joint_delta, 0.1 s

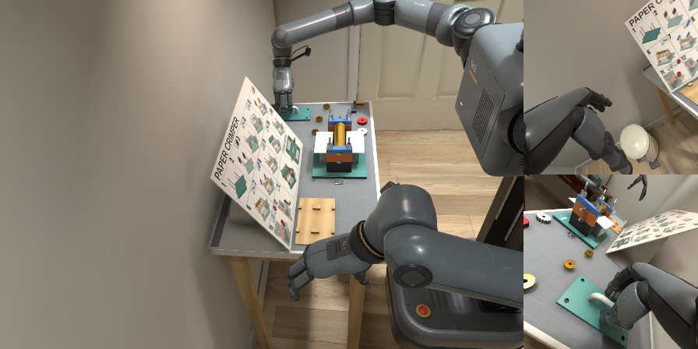R joints 69 70 -73 68 133 -74 -84, 604 -349 843, 0 1 -100, 5 100 1, 24, tips 17 26 123, 25 67 125, 6 67 125, -13 40 66. L joints -25 88 38 105 -92 67 -172, 478 427 998, 0 0 -100, -100 -1 0, 96, tips 17 13 122, 29 -106 123, 6 -107 125, -18 -107 121. Torso joints 567. Base. Camera 481 778 1609, 17 -70 -69, -99 -10 -14

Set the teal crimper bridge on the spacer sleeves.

R500500500501500500500492t500505500i500495500m500495500r500500500 B500500500
